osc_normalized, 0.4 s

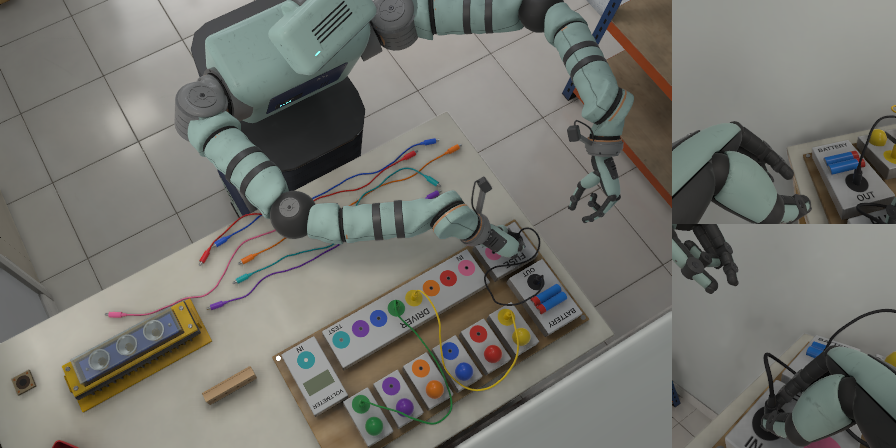R 674 199 899, -12 62 -78, 98 18 -1, 1, tips 13 29 104, 14 47 105, 6 38 53. L 709 299 990, 11 -60 -79, -98 -18 0, 11, tips 13 -23 105, 13 -56 105, 6 -37 63. Base. Camera 945 -352 2180, -34 18 -92, 50 87 -1

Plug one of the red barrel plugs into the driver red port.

[0.001, -0.002, 0.023, 0.000, 0.000, 0.000, 1.00, -0.009, -0.133, 0.063, -0.023, 0.130, 0.068, 0.000, 0.000, 0.000, -0.069, 0.033, 0.056, 0.242, 0.022, -0.018, 0.74, 0.000, 0.000, 0.000, 0.000, 0.000, 0.000, 0.000, 0.000, 0.000, 0.000, 0.000, 0.000]
